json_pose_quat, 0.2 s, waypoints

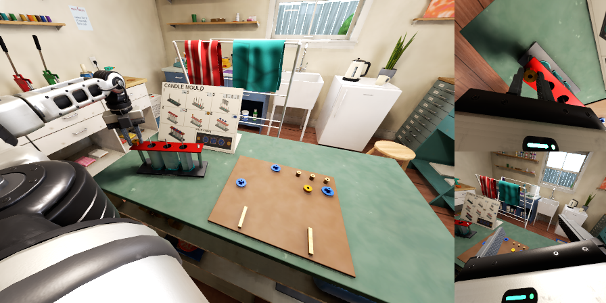R 394 -161 458, 74 66 -7, 63 -66 40, 110. L 242 639 138, 0 0 -100, 93 -38 0, 26. Base. Head 41 38. Camera 105 57 461, 60 52 -61, 66 -75 0
{"right": {"position": [0.394, -0.161, 0.458], "rotation": [0.107, -0.615, -0.396, -0.674], "gripper": 0.110}, "left": {"position": [0.242, 0.639, 0.138], "rotation": [0.001, 0.830, 0.558, -0.002], "gripper": 0.026}, "base": [0.000, 0.000, 0.000], "head": [0.719, 0.656]}

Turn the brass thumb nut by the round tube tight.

{"right": {"position": [0.394, -0.161, 0.457]}, "left": {"rotation": [0.000, 0.937, 0.349, 0.002], "gripper": 0.000}, "head": [0.717, 0.656]}
